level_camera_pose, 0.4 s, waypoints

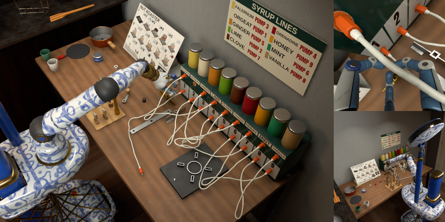R 34 1243 1215, 63 77 13, -53 54 -65, 21, tips 0 -18 133, 16 9 133, -16 9 133. Base. Camera 1324, 0 76 65, 100 0 0
R508811554563577513447554435021t500500500i500500500m500500500 B500500500

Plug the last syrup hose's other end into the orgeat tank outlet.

R496797553554580525440558445020i500501500
